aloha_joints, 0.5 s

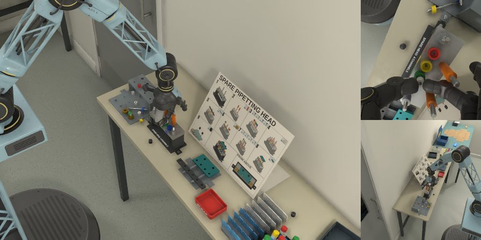R joints 19 34 -5 112 7 35 -54, 623 -227 115, 0 2 -100, 90 44 1, 5, tips 0 -16 158, 30 95 176, 0 13 160, -30 98 175. Torso joints 518. Base. Camera -86 -1351 1509, 39 57 -72, 82 -57 0
[0.325, 0.594, -0.085, 1.951, 0.115, 0.612, -0.944, 0.04, 0.000, -0.016, 0.158, 0.030, 0.095, 0.176, 0.000, 0.013, 0.160, -0.030, 0.098, 0.175, 0.518, 0.000, 0.000, 0.000]

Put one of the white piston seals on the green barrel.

[0.443, 0.639, -0.001, 1.883, 0.197, 0.747, -1.050, 0.00, 0.000, -0.010, 0.155, 0.030, 0.095, 0.176, 0.000, 0.005, 0.157, -0.030, 0.098, 0.175, 0.518, 0.000, 0.000, 0.000]
